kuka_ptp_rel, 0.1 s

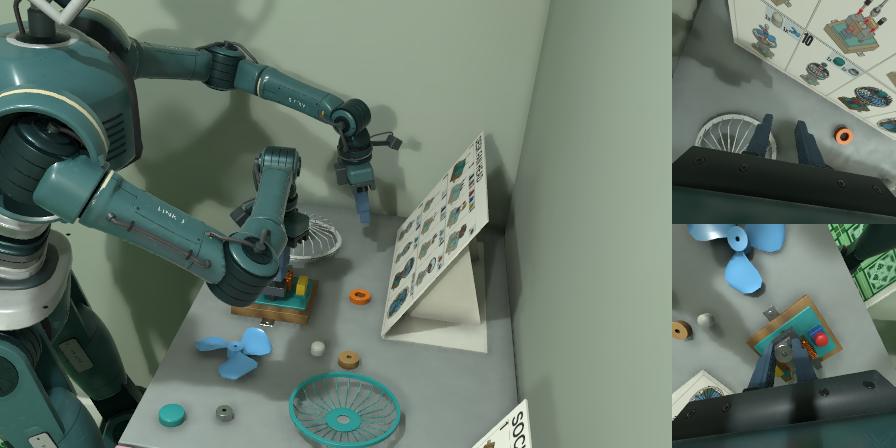R joints 60 7 -77 92 -120 98 29, 391 43 93, -1 0 -100, -77 64 1, 23. L joints 75 38 -85 77 -108 74 -138, 585 238 112, 21 1 -98, 3 -100 0, 32. Torso joints 444. Base. Camera 274 -1269 882, 15 87 -46, 99 -13 8

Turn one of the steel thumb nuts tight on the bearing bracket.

R: PTP_REL {A1 0.15, A2 -0.07, A3 -0.14, A4 -0.18, A5 0.21, A6 -0.14, A7 0.45}
R: GRIP(37.5)
